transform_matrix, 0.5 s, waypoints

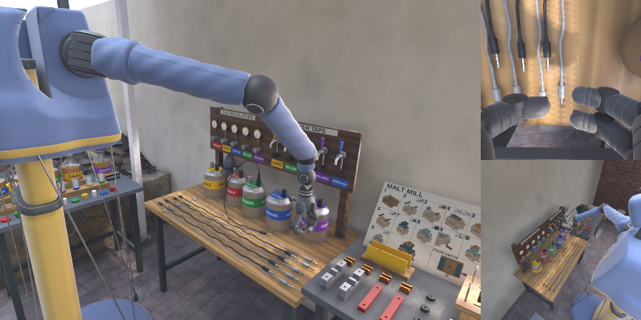R 762 -634 130, -1 -6 -100, 100 3 -1, 22, tips 0 -23 158, 15 21 160, -15 22 160. Base. Camera -209 -1355 845, 61 73 -31, 77 -63 2
matrix: -0.032 0.999 -0.011 0.762 0.998 0.031 -0.055 -0.634 -0.055 -0.013 -0.998 0.130; gripper: 0.022; thumb: 0.000 -0.023 0.158; index: 0.015 0.021 0.160; middle: -0.015 0.022 0.160
base: 0.000 0.000 0.000

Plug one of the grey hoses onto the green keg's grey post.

matrix: -0.121 0.993 0.015 0.766 0.970 0.122 -0.210 -0.670 -0.210 -0.011 -0.978 0.059; thumb: 0.000 -0.024 0.159; index: 0.015 0.022 0.160; middle: -0.015 0.022 0.159
base: 0.000 0.000 0.001
